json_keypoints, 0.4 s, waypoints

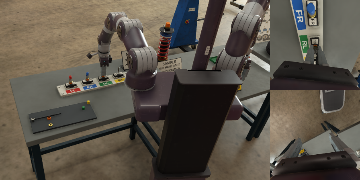R 269 -366 228, 0 0 -100, 0 100 0, 94. L 543 321 67, 0 0 -100, 99 10 0, 14. Base. Camera -859 378 1013, 78 -15 -60, -12 -99 9
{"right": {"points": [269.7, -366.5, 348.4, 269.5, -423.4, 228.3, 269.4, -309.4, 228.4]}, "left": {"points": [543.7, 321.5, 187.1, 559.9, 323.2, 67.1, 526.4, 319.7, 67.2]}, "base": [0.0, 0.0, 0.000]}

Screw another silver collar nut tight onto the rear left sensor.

{"right": {"points": [269.8, -365.8, 348.6, 269.6, -422.8, 228.6, 269.6, -308.8, 228.7]}, "left": {"points": [542.5, 322.6, 186.1, 551.8, 312.1, 66.1, 533.0, 333.5, 66.2]}, "base": [0.1, 0.3, 0.000]}
